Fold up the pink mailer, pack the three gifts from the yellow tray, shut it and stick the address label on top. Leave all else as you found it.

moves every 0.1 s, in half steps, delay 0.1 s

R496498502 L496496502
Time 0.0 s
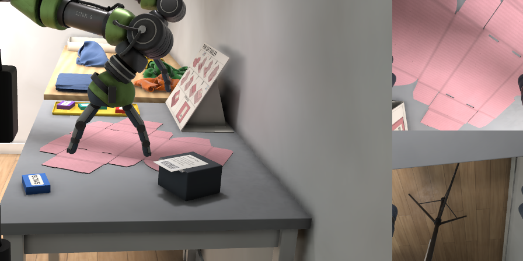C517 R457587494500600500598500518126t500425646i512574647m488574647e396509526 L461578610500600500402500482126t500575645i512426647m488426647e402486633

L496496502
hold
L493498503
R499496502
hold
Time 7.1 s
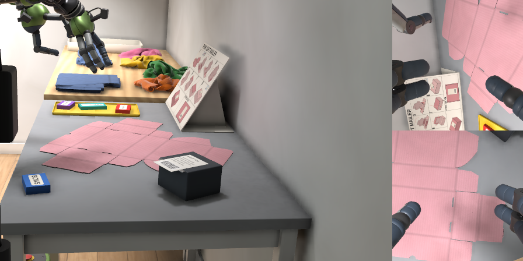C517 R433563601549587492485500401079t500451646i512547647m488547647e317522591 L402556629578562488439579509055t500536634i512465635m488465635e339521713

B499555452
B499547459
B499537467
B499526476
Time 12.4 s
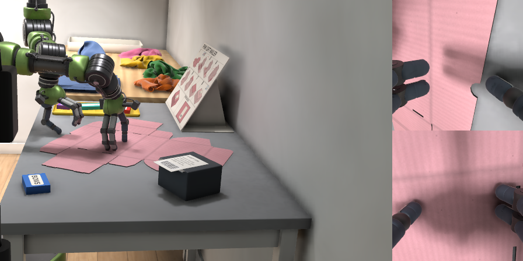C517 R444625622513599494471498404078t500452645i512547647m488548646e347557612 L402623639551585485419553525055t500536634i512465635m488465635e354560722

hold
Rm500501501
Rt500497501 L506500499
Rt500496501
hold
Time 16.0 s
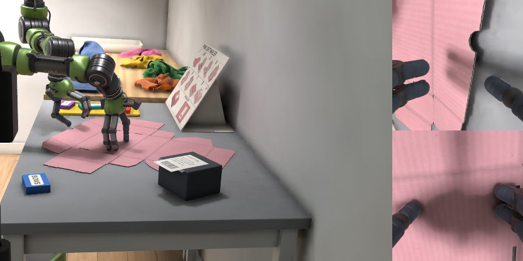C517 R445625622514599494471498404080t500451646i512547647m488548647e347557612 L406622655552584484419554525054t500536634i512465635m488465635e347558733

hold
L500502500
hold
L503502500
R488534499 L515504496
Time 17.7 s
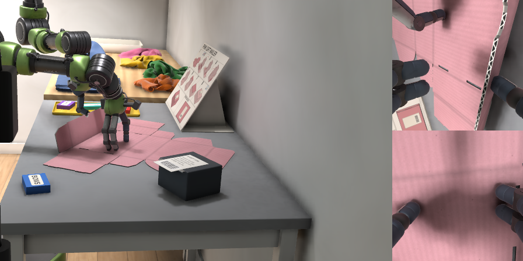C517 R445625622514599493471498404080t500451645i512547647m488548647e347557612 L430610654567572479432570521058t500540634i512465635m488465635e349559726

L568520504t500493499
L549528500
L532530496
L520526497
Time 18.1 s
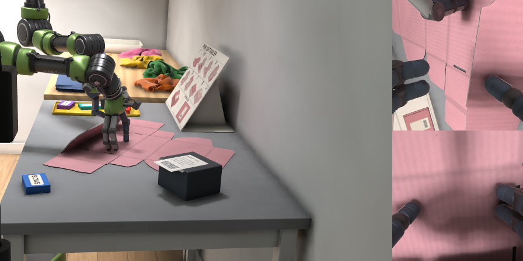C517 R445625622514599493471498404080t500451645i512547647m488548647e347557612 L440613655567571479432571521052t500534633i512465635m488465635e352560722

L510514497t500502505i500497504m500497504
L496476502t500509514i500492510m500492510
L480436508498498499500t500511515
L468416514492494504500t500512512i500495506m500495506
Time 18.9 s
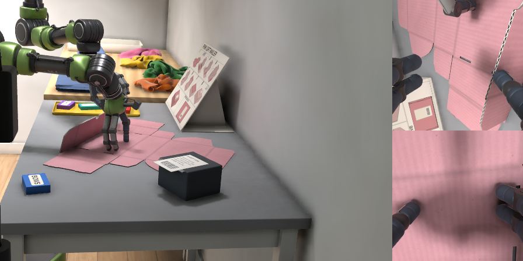C517 R445625622514599493471498404080t500451645i512547647m488548647e347557612 L433599658563574478426567511079t500550649i512454646m488454646e348559725

L478492517469474530500t500499499
Rt500496501 L480498518469474530500t500498498
L480498518471474531500t500497497
L481498516472474529500
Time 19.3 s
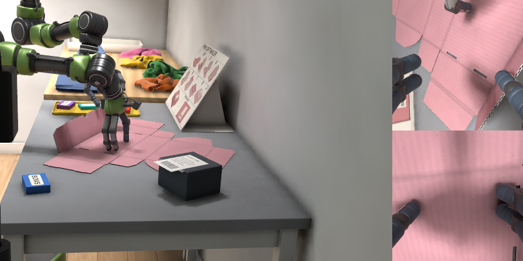C517 R445625622514599493471498404080t500451645i512547647m488548647e347557612 L429597661554580473416553488078t500549648i512454647m488454647e344559726

L481498516472476529500
L481498516472476529500
Rm500504500 L484498516473476532500
L484498516474474533500
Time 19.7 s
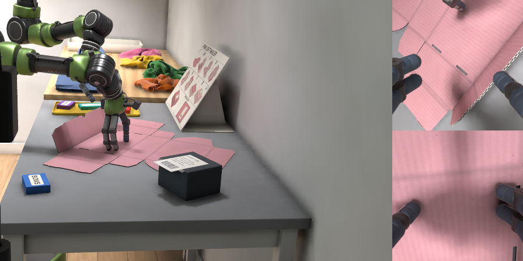C517 R445625622514599494471498404080t500451646i512547647m488548647e347557612 L425597664545583467412535468076t500547646i512454647m488454647e340558726

L484498516474474533500
L483498517474476533500
Rm500504501 L484498516476476534500
L484498516476476534500
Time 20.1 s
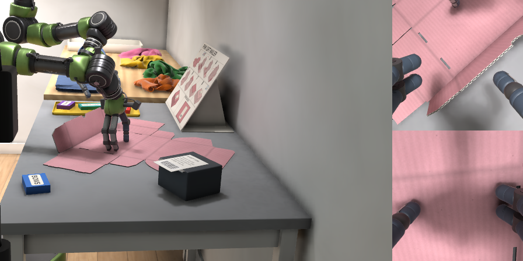C517 R445625622514599494471498404080t500451646i512547647m488548646e347557612 L422596666534585460413512452076t500547646i512454647m488454647e338558724

L484500516476476537500
L484500516476478537500
Rm500504502 L485500514478478538500
Rt500496500 L485500514479478537500
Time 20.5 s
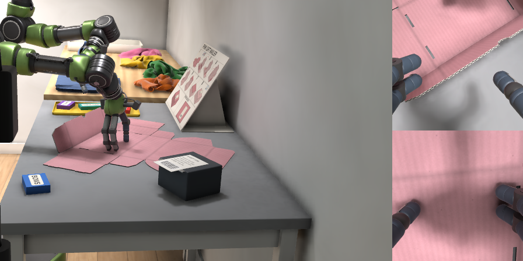C517 R445625622514599494471498404080t500451646i512547647m488548646e347557612 L419596669522585452421487441076t500547646i512454647m488454647e336558722

L485500514479478537500
L485500514479478537500
L484500516478478538500
L484500516478478538500
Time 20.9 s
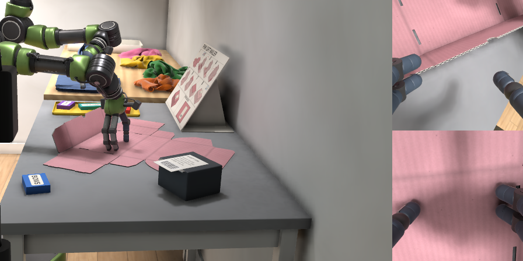C517 R445625622514599493471498404080t500451645i512547647m488548646e347557612 L416596671511582443434463434076t500547646i512454647m488454647e335558720

L484500516478478538500
L485500514479478537500
L485500514479478537500
Rt500496501 L485502514479478537500
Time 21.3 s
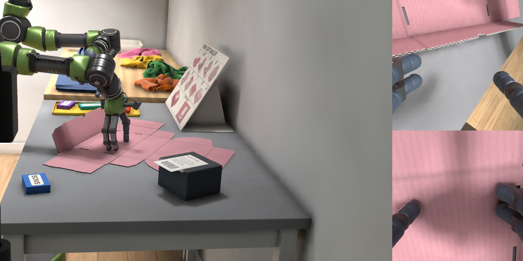C517 R445625622514599493471498404080t500451645i512547647m488548647e347557612 L412595674502575434453442433076t500547646i512454647m488454647e334557717

L485508514478478538500
L488532514480482535500
Rm500503501 L492560511485484528500
L499592509492490519500
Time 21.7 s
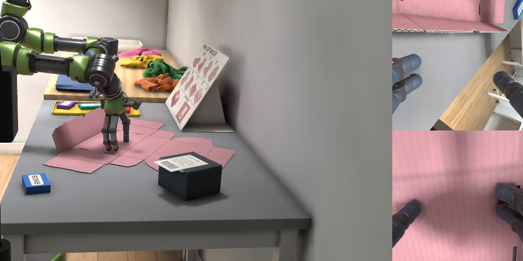C517 R445625622514599493471498404080t500451646i512547647m488548647e347557612 L410597676495566425474426437076t500547646i512454647m488454647e334557715

L501606506496494509500
L503586502
hold
L503518500
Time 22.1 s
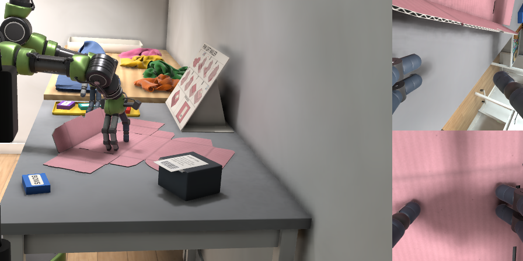C517 R445625622514599493471498404080t500451646i512547647m488548647e347557612 L409613677494563422481423439076t500547646i512454647m488454647e338558715

hold
hold
hold
L503500500
hold
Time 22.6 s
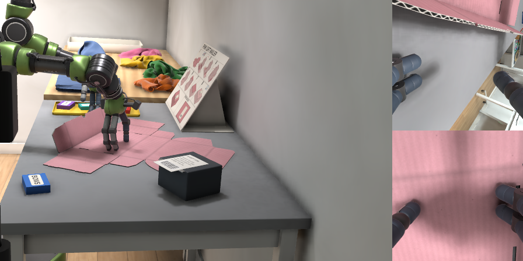C517 R445625622514599493471498404080t500451646i512547647m488548647e347557612 L409614677494563423481423439076t500547646i512454647m488454647e338558715

L503502500
hold
L503502500
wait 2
L546504501
L588506501
Rm500503501 L612506498
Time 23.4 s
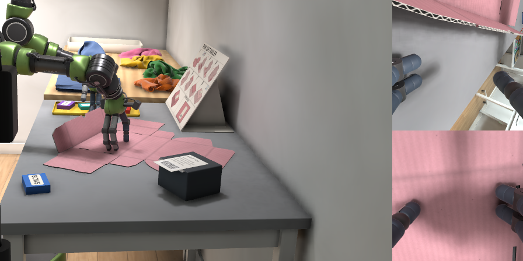C517 R445625622514599493471498404080t500451646i512547647m488548647e347557612 L412614677494563423481423439076t500547646i512454647m488454647e344559716

L605504490
Rt500496500 L585502477
L573500463t500497499i500502499m500503499
L560500447t500494500i500504500m500504500
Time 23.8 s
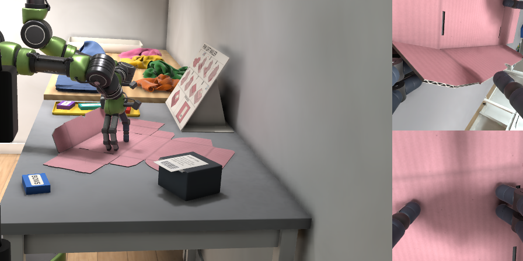C517 R445625622514599494471498404080t500451645i512547647m488548646e347557612 L429615675494563423481423439076t500547645i512454647m488454647e358560719

L550500435t500488499i500509500m500509500
L544500423t500482498i500514499m500513499
L542498417t500491499i500508500m500507500
Rm500502501 L526498418t500499500i500503499m500502499
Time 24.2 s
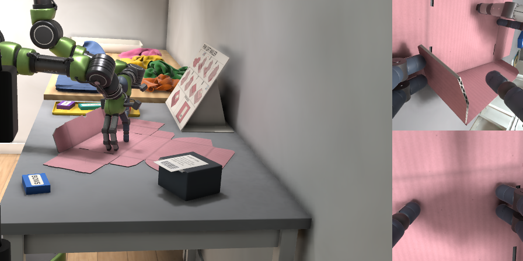C517 R445625622514599493471498404080t500451645i512547647m488548646e347557612 L437614665494563423481423439051t500533644i512464646m488465646e366559718

L504500425t500507500i500497499m500497499
L481500437i500496499
Rt500496501 L466500451
L458500466t500500499i500500499m500501499
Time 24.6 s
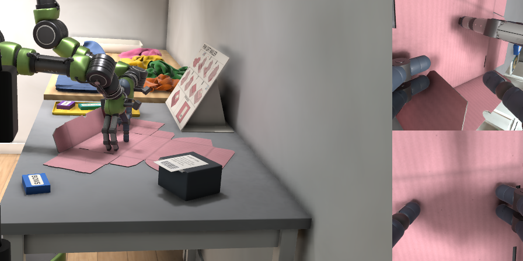C517 R445625622514599493471498404080t500451645i512547647m488548646e347557612 L438614653494564423481424438058t500537644i512463645m488462645e365559717

L460500477t500498499m500502499
L469498488t500497499i500502499m500503499
L481490496t500497499i500502499m500503499
L499456502t500497499i500503499m500503499
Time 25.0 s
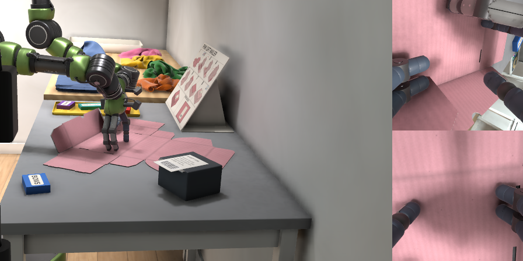C517 R445625622514599494471498404080t500451645i512547647m488548646e347557612 L432614649494563423481424438055t500535643i512464644m488463644e360560718

L517424507502500501500t500496499i500503499m500504499
L542414517511502498500t500496499i500503499m500504499
L561430528523504499500t500496499i500503499m500503499
L576464539534506497500t500497498i500503498m500503498
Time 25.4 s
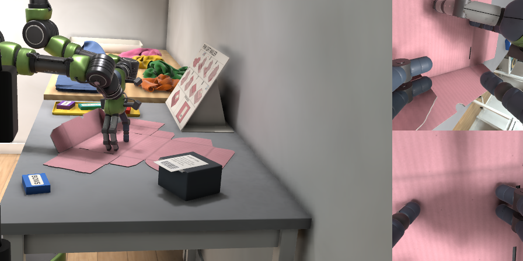C517 R445625622514599494471498404080t500451645i512547647m488548646e347557612 L435603651494566425480426436047t500531642i512467643m488467643e360560718

L580492542541506497500t500497498
L584510544544506497500t500497498i500503499m500503499
L583516546544504497500t500506491i500498491m500498491
Rm500502502 L583518546546504498500t500501490i500502490m500502490
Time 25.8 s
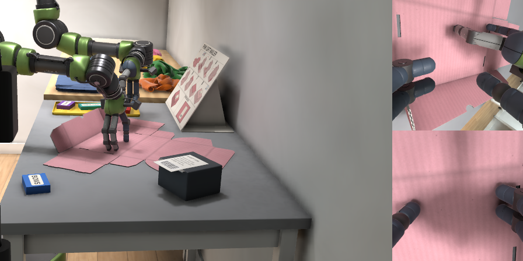C517 R445625622514599494471498404080t500451645i512547647m488548646e347557612 L448601658493581442477442422040t500528639i512470641m488470641e373558716

L583520546546506498500t500499491i500503491m500503491
L585526543547506496500t500494496i500506496m500506496
L586534541544506497500t500493499i500507499m500507499
L583556534537504497500
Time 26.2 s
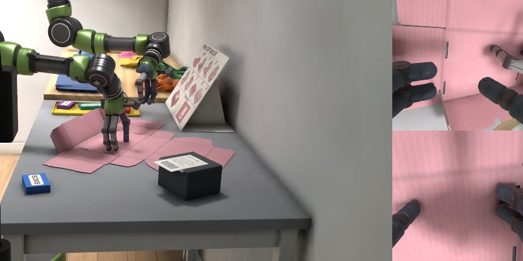C517 R445625622514599493471498404080t500451645i512547647m488548647e347557612 L461605667493593464473464411035t500527630i512474631m488474631e387554714

Rm500502501 L578578528530504496500t500495500i500505500m500505500
L569600517t500497499i500503499m500503499
L556604508t500489494i500508496m500508496
L536578501t500497499i500502499m500502499
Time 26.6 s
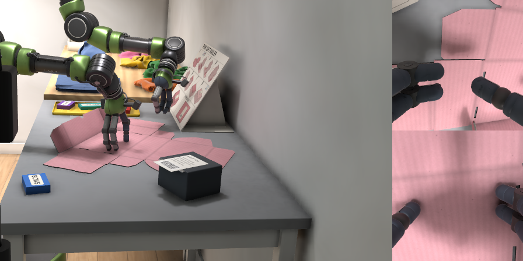C517 R445625622514599493471498404080t500451645i512547647m488548647e347557612 L474618672493598479471478407024t500521629i512480630m488480630e402547712

Lt500493497i500505498m500505498
L504514501t500504503i500499502m500499502
hold
Li500498502m500498502
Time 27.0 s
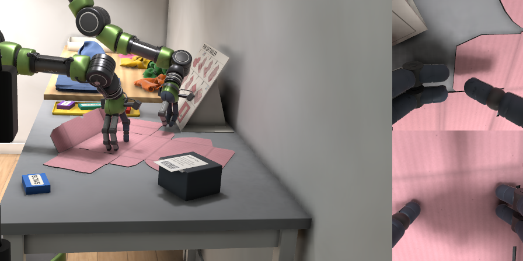C517 R445625622513599494471498404080t500451646i512547647m488548647e347557612 L477626672494598480471479407016t500516628i512484629m488484629e406545711

hold
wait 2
L498502499
hold
hold
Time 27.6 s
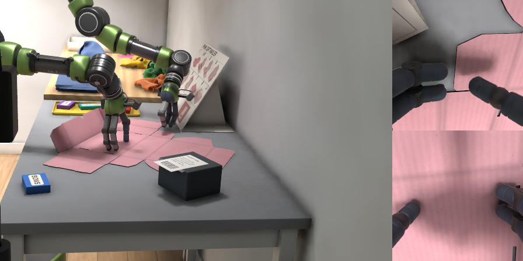C517 R445625622514599494471498404080t500451646i512547647m488548647e347557612 L477626672494598480471479407020t500519629i512482631m488482631e406545711

L500500497
Rm500501501
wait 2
L501518496
L500532490
